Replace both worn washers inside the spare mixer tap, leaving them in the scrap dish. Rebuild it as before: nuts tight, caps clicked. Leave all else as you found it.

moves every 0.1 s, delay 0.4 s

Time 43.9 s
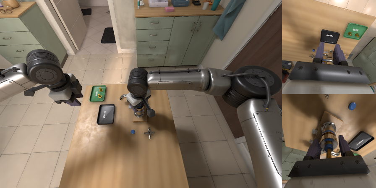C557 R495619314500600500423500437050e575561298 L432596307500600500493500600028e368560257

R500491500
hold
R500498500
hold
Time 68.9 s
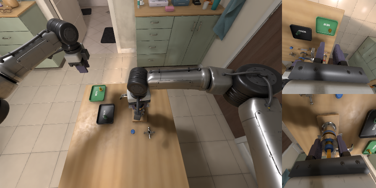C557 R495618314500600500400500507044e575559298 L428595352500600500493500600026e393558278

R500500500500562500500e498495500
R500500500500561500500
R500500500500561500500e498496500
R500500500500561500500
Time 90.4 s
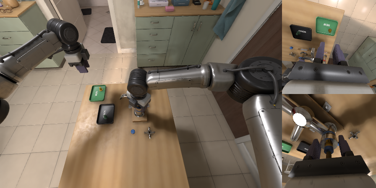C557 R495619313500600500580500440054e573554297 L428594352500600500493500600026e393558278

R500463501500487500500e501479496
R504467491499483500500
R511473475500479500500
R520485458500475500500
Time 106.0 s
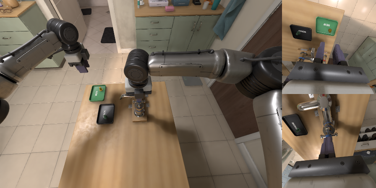C557 R495600314501600500600499507000e574546296 L428594352500600500493500600026e393558278

R501514498
R501516498
hold
hold
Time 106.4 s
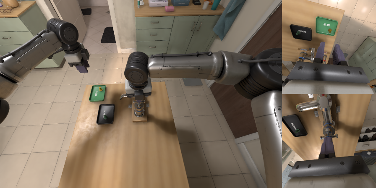C556 R495603313500600501600500507000e574547296 L428594352500600500493500600026e393558278

R500509499
R500503500e499499500
R500499500e499495499
R500496500500500500528
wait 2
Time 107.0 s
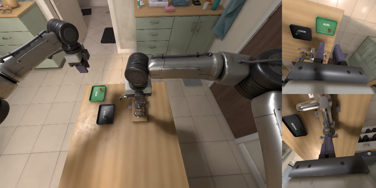C557 R495603313500600500600500507000e574547296 L428595352500600500493500600026e393558278

hold
hold
hold
hold
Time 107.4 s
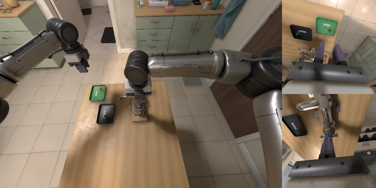C557 R495601314500600500600500507000e574546296 L428594352500600500493500600026e393558278

hold
hold
R500504500
R500508500
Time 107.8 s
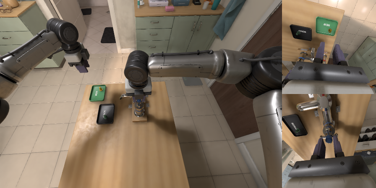C557 R495602314500600500600500507028e574546296 L428594352500600500493500600026e393558278

R500511500
R500510500
hold
hold
hold
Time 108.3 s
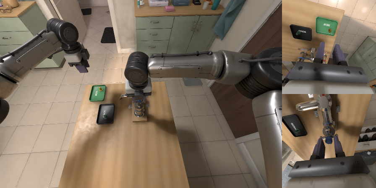C557 R495604314500600500600499507028e574547296 L428594352500600500493500600026e393558278

R499500500500500500472
hold
hold
hold
hold
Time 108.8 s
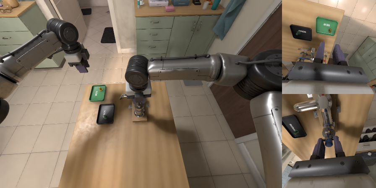C557 R495606314501600500600499507028e574548296 L428594352500600500493500600026e393558278

hold
R500500500
R500499500
R500498500
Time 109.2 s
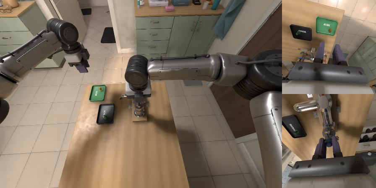C557 R495606314501600500600499507020e574548296 L428594352500600500493500600026e393558278

hold
hold
R500500500
hold
hold
hold
R500500500500500500510
R500500500500500500508
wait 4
R500495501
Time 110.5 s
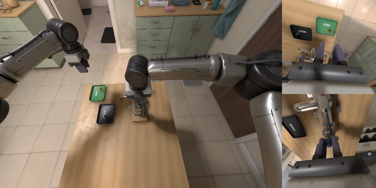C557 R495606314501600500600499507020e574548296 L428594352500600500493500600026e393558278

R499483504
R498476514500500500510
R497480533
R496488550
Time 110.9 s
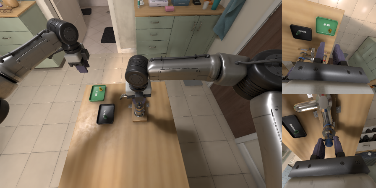C557 R495605314501600500600499507028e574548296 L428594352500600500493500600026e393558278

R496495560e475506504
R496499561e469507504
R496501559e464508503
R497501551
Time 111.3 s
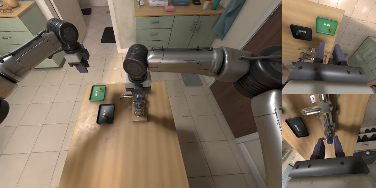C557 R494598323501600500600499507028e570546296 L428594352500600500493500600026e393558278

R498500540
R498501527
R499501513
R500501504501501500500
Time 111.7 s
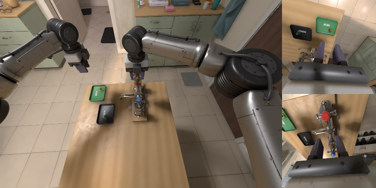C557 R493597347500600499600500507038e556550298 L428594352500600500493500600026e393558278

hold
hold
R501510500
R502519500
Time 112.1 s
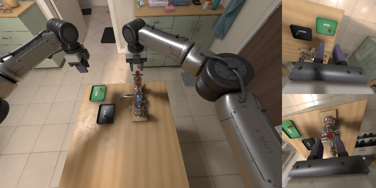C557 R492597356500600500600500507038e549552298 L428594352500600500493500600026e393558278

R502523500
R501519500
R500511500
hold
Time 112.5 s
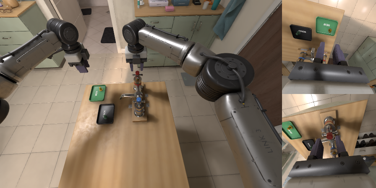C557 R493599356500600500600500507038e550554298 L428594352500600500493500600026e393558278

hold
R500500500500500500462
hold
hold
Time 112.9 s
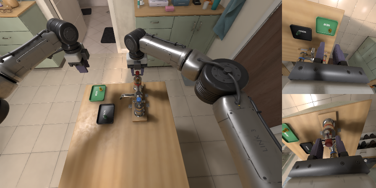C557 R493606356500600500600500507038e551557299 L428594352500600500493500600026e393558278

hold
hold
hold
hold
hold
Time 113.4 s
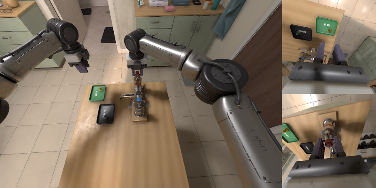C557 R493606356500600500600500506022e551557299 L428594352500600500493500600026e393558278

R500496500
R500492500
R500488500500500501500
R500484500
R500485500
R500491500
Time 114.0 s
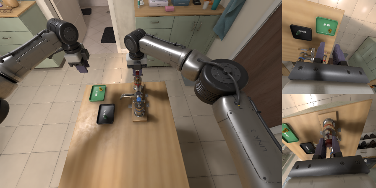C557 R493606356501600500600499506020e551557299 L428594352500600500493500600026e393558278

R500494500
hold
R500500500
hold
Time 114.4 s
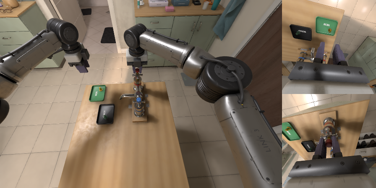C557 R493600356500600500600500507020e551554298 L428594352500600500493500600026e393558278

R502500498
R513500491e520493501
R526499482
R542499472
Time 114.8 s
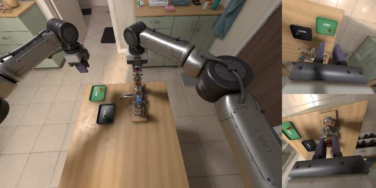C557 R493600356500600500600500507020e551554298 L428594352500600500493500600026e393558278

R551502465
R551516464e565500489
R543535469
R527554480
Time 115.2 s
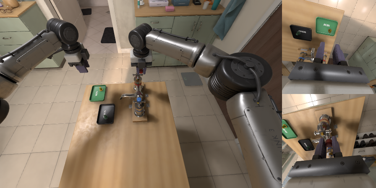C557 R502599349500600501600500507020e566551298 L428594352500600500493500600026e393558278

R512566490
R503569497e498535504
R500564499e495529503
R500550500
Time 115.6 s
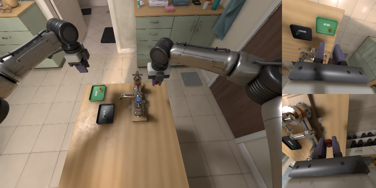C557 R519612338500600501600500506020e588555294 L428594352500600500493500600026e393558278

R500536500
R500519500
R500508500500500500512
R500501501
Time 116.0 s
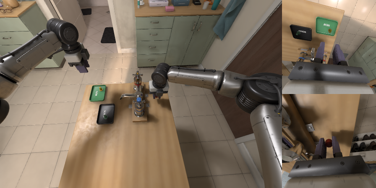C557 R520638337500600500600500506020e587568295 L428594352500600500493500600026e393558278

hold
R500500500
hold
hold
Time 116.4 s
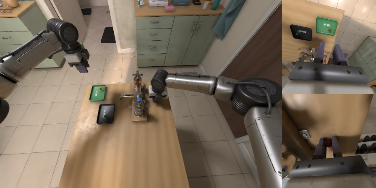C557 R520643337500600500600500506020e586571295 L428594352500600500493500600026e393558278

hold
hold
R500485500500500500540
R500468500
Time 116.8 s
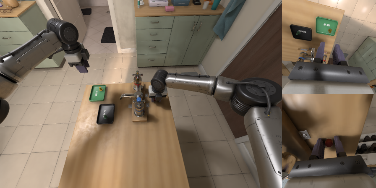C557 R520643337500600500600500506032e586571295 L428594352500600500493500600026e393558278

R500449501
R500439501e504467498
R496432503e499462498
R490434507e489464500
R474449518e469477506
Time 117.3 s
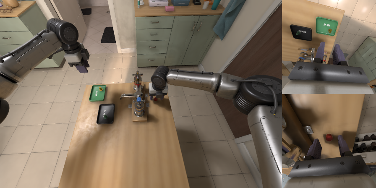C557 R520631337500600500600500506058e588565295 L428594352500600500493500600026e393558278

R458465529
R447484535
R447497536
R459511528
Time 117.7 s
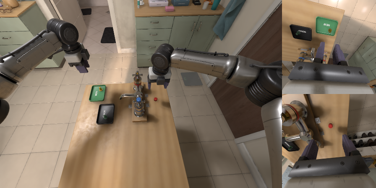C557 R516605340500600500600500506072e583551295 L428594352500600500493500600026e393558278

R474518519
R489523509
R497522504501501499460
R500515501501501499460
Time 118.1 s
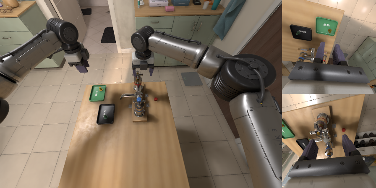C557 R496602354499600499600501507072e556554298 L428594352500600500493500600026e393558278

R500506500500500500460
hold
R500500500500500500460
R500500500500500500460
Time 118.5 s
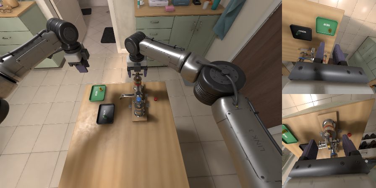C557 R493610356501600500600500506072e551559299 L428594352500600500493500600026e393558278

R500500500500500500490
R500500500500500500490
R500500500500500500490
hold
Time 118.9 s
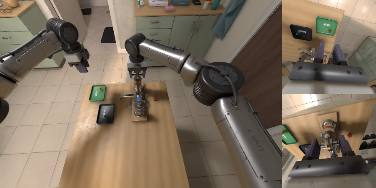C557 R493610356500600500600500506057e551559299 L428594352500600500493500600026e393558278

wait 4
R500490500e500492499
R500480500e500486498
R501473499e502483498
R504474495
R515481480
R527489465
R538497453e568486492
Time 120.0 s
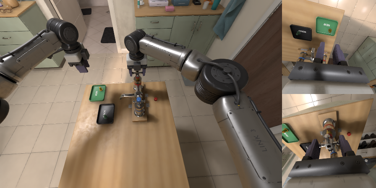C557 R493604356500600500600500506057e551555298 L428594352500600500493500600026e393558278

R542499446
R543501443
R542504445
R536521453e548505484
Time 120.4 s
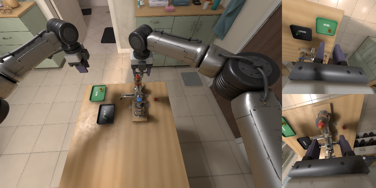C557 R502598344500600501600500506057e569549297 L428594352500600500493500600026e393558278

R528541464e534515489
R516558479e517526497
R506566492e504533503
R500566499e495534506
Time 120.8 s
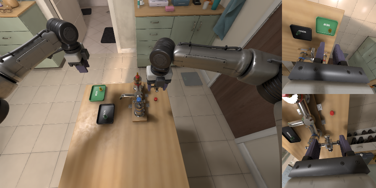C557 R519601322500600501600500506057e594548290 L428594352500600500493500600026e393558278

R499561500
R500548500
R501535500
R500518500
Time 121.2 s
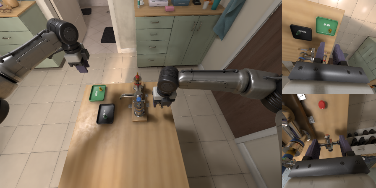C557 R523627317500600500600500506057e597560291 L428594352500600500493500600026e393558278

R500507500500500500511
R500501501
hold
R500500500
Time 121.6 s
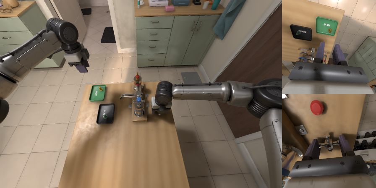C557 R523642317500600500600500506057e596569292 L428594352500600500493500600026e393558278

hold
hold
hold
hold
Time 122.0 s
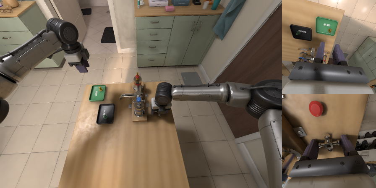C557 R523642317500600500600500506068e596569292 L428594352500600500493500600026e393558278

R500485500
R500469500501500500488
R500450501e505471497
R500440501e504464496
R498433503500503500500
R494435508499508500500
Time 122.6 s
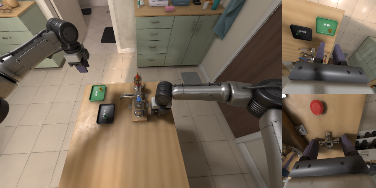C557 R523637317500600500600500506068e597566291 L428594352500600500493500600026e393558278

R482447522499523500500
R470462538500538500500e462478511
R461480549500547500500
R458493554500549500500
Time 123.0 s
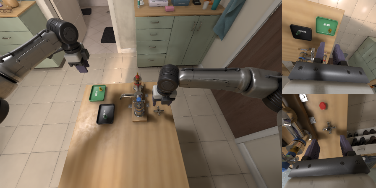C557 R522611318500600501600500501056e597552290 L428594352500600500493500600026e393558278

R458501554500548500500
R460503553501546500500
R466511544501542500500e439512505
R475522533501538500500
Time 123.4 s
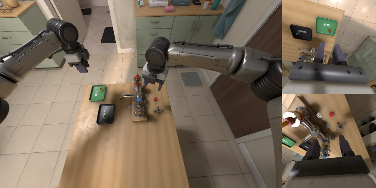C557 R508600336500600499583499444056e578547295 L428594352500600500493500600026e393558278

R487532518502532500500
R496537507501527500500
R501536502501520500500
R500530501501513500460
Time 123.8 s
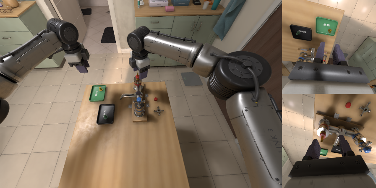C557 R494604354500600499537499407056e553552298 L428594352500600500493500600026e393558278

R499518500501506500460
R500508500500502500460
R501501500500500500460
R501500500500499500460
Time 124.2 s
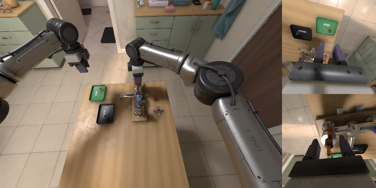C557 R493617356500600500507500400056e550560299 L428594352500600500493500600026e393558278

R501500500500499500490
R501500500500500500490
R501500500500500500490
hold
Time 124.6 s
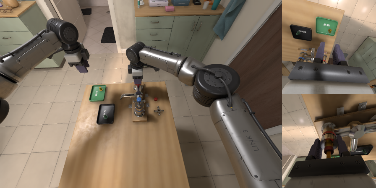C557 R493619356500600500506500400044e550561299 L428594352500600500493500600026e393558278

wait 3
R501500500500475499500e498498500
R501499500500451499500
R501499500500439499500
R501499500500438499500e501503500
R501499500500437499500
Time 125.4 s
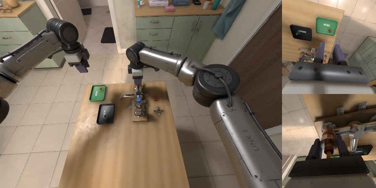C557 R493619356500600500508500400044e550561299 L428594352500600500493500600026e393558278

R501499500500437499500e500501500
R500499500500437499500
R500499500500438499500
R500499501500438499500e499501499
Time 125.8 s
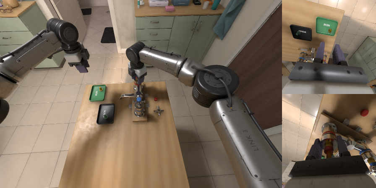C557 R493620356500600500580500441044e551563299 L428594352500600500493500600026e393558278

R500499501500437499500
R500499500500437499500
R500499500500438499500e499499500
R500499500500438499500
